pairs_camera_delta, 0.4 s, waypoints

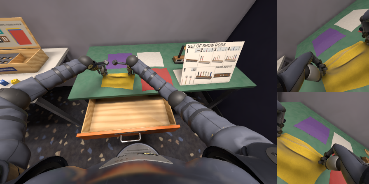R -67 -140 724, -9 57 81, -2 -82 57, 0, tips 11 52 122, 21 45 124, 4 64 125, -12 50 121, -27 52 110. L -256 -138 720, 9 57 82, 2 82 -57, 0, tips 13 -44 123, 22 -50 126, 4 -57 123, -12 -49 122, -28 -51 109. Base. Head -3 54. Camera 1382, 0 -58 -81

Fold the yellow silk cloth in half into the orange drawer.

R: position x=-3 y=-13 z=-52 rotation rx=-0.5 ry=-0.5 rz=-0.7 thumb thumb_x=+7 thumb_y=+21 thumb_z=-10 index index_x=-2 index_y=-13 index_z=-6 middle middle_x=+0 middle_y=-8 middle_z=-3 ring ring_x=+0 ring_y=+0 ring_z=+0 little little_x=+0 little_y=+0 little_z=+0 | L: position x=-5 y=-10 z=-53 rotation rx=-0.5 ry=-0.3 rz=-0.4 thumb thumb_x=+5 thumb_y=-22 thumb_z=-11 index index_x=-3 index_y=+18 index_z=-8 middle middle_x=+0 middle_y=+2 middle_z=-1 ring ring_x=+0 ring_y=-1 ring_z=+0 little little_x=+0 little_y=-1 little_z=+0 | base forward=+0 left=+0 turn_left=+0.0
